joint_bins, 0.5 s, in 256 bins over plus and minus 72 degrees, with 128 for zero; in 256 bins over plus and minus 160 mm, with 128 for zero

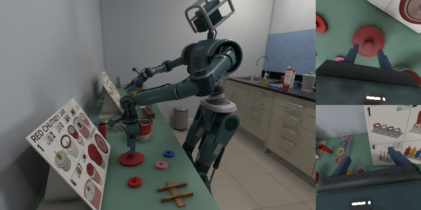R joints 50 63 -67 120 21 -53 -116, 535 -239 204, 81 13 -57, 15 -99 -1, 110. L joints 66 46 -81 66 78 -75 -150, 539 363 60, 0 1 -100, 19 -98 -1, 56. Torso joints 444. Base. Camera 557 1110 463, -18 -95 -27, -98 18 0

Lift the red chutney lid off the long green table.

128 128 128 128 128 128 128 254 124 125 128 122 127 133 126 130 128 128 128 128
